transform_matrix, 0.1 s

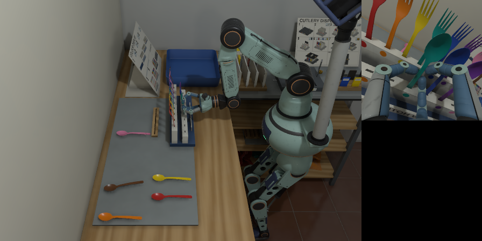R 511 -26 968, 99 6 -13, 6 -100 0, 16, tips 0 -17 133, 14 8 132, -14 9 132. Base. Camera 531 1266 1973, -1 -76 -65, -100 0 2
matrix: 0.132 0.056 0.990 0.511 0.008 -0.998 0.056 -0.026 0.991 0.000 -0.132 0.968; gripper: 0.016; thumb: 0.000 -0.017 0.133; index: 0.014 0.008 0.132; middle: -0.014 0.009 0.132
base: 0.000 0.000 0.000

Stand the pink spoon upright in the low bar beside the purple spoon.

gripper: 0.017; thumb: 0.000 -0.017 0.132; index: 0.014 0.008 0.133; middle: -0.015 0.009 0.133
